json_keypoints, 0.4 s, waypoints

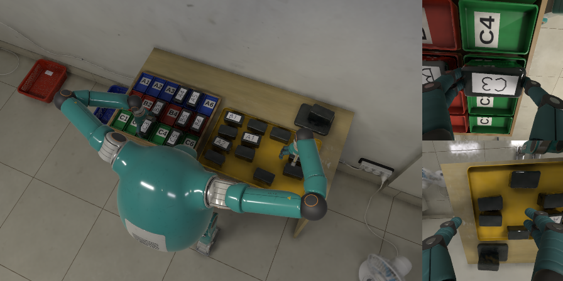R 348 -443 212, 1 -1 -100, 0 100 -1, 111, tips 0 -65 145, 12 64 146, -12 64 146. L 305 326 59, 0 -1 -100, -100 0 0, 96, tips 0 58 145, 12 -55 147, -12 -55 147. Base. Camera -327 -438 1753, 36 22 -90, 40 -91 -6
{"right": {"points": [347.8, -442.6, 332.4, 348.6, -509.1, 212.9, 348.3, -377.7, 212.0], "thumb": [0.0, -64.6, 145.4], "index": [11.5, 63.8, 146.4], "middle": [-11.5, 64.1, 146.4]}, "left": {"points": [305.8, 327.4, 178.7, 247.2, 325.7, 59.0, 363.3, 325.9, 58.5], "thumb": [0.0, 58.1, 145.4], "index": [11.5, -55.3, 146.7], "middle": [-11.5, -55.0, 146.5]}, "base": [0.0, 0.0, 0.000]}

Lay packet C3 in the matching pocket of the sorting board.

{"right": {"points": [347.7, -442.6, 332.7, 348.6, -509.1, 213.2, 348.3, -377.7, 212.3], "thumb": [0.0, -65.9, 145.5], "middle": [-11.5, 64.5, 146.2]}, "left": {"points": [307.5, 317.6, 214.5, 242.5, 316.6, 94.8, 371.7, 316.9, 94.3], "thumb": [0.0, 65.6, 145.5], "index": [11.5, -63.6, 146.8], "middle": [-11.5, -63.4, 146.6]}, "base": [0.0, 0.4, 0.000]}
